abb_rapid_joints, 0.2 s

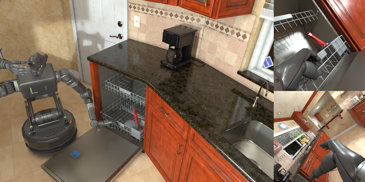R joints 135 37 -27 133 -108 86 -42, 405 -42 980, 21 97 -10, 97 -20 13, 96, tips 15 -12 123, 21 106 124, 4 106 125, -13 107 122, -28 104 102. L joints 17 33 -23 63 127 76 -41, 366 592 125, 19 65 -73, -14 -72 -68, 14, tips 15 -32 124, 21 -61 125, 4 -62 125, -12 -62 121, -25 -64 109. Torso joints 12. Camera 1919 -14 1667, -73 40 -55, 46 89 2
T_ROB_R: MoveAbsJ [134.7,37.2,-26.9,133.2,-108.4,86.2,-42.1], vmax, fine, tool0;
T_ROB_R: g_MoveTo 96.0;
T_ROB_R: Set_thumb [15.0,-12.0,123.1];
T_ROB_R: Set_index [21.1,105.6,124.2];
T_ROB_R: Set_middle [4.0,106.3,125.3];
T_ROB_R: Set_ring [-12.5,106.7,121.6];
T_ROB_R: Set_little [-28.1,104.3,102.2];
T_ROB_L: MoveAbsJ [17.2,33.1,-23.4,63.3,126.6,76.3,-41.0], vmax, fine, tool0;
T_ROB_L: g_MoveTo 13.8;
T_ROB_L: Set_thumb [15.4,-32.5,123.9];
T_ROB_L: Set_index [20.9,-61.0,125.4];
T_ROB_L: Set_middle [4.1,-61.6,125.3];
T_ROB_L: Set_ring [-12.4,-61.9,121.4];
T_ROB_L: Set_little [-25.5,-64.1,108.6];
Set_torso [12.3];

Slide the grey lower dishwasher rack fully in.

T_ROB_L: MoveAbsJ [16.5,36.4,-22.3,57.6,127.3,72.2,-37.4], vmax, fine, tool0;
T_ROB_L: g_MoveTo 14.0;
T_ROB_L: Set_thumb [15.2,-32.9,124.2];
T_ROB_L: Set_index [20.9,-61.2,125.5];
T_ROB_L: Set_middle [3.8,-62.0,125.4];
T_ROB_L: Set_ring [-13.4,-66.6,122.5];
T_ROB_L: Set_little [-35.5,-74.1,109.6];
